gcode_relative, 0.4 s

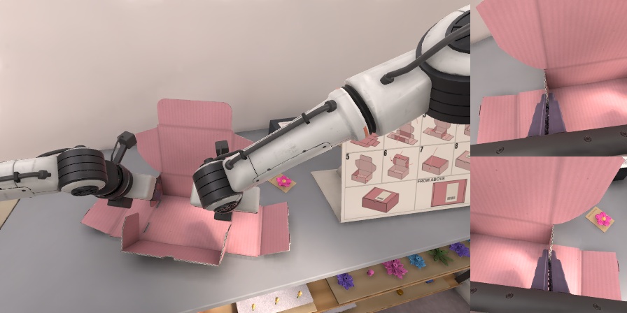R 496 -10 39, 50 -8 -86, -17 -98 0, 3. L 536 197 42, 51 -10 -85, -19 -98 0, 3. Base. Camera 150 -4 499, 76 -3 -65, -4 -100 0

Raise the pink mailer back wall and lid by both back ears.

T1 G91 G1 X-7.8 Y1.8 Z-8.9 A0.7 B4.4 C-0.1 S2.9
T2 G91 G1 X-8.2 Y1.2 Z-10.0 A0.7 B4.2 C0.4 S17.5
